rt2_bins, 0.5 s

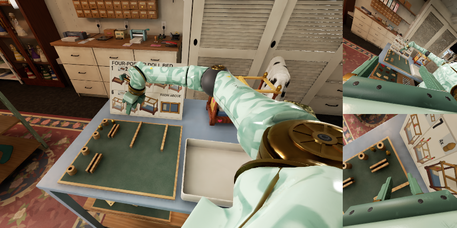R 647 -345 113, 35 14 -92, 35 -94 -1, 40. L 353 405 368, 49 -86 -14, -78 -51 36, 110. Base. Head -48 40. Camera 131 -63 545, 51 -57 -64, -74 -67 0

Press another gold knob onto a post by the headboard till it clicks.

0 130 130 112 128 128 128 162 128 128 128 128 128 128 0 128 128 128 128 128
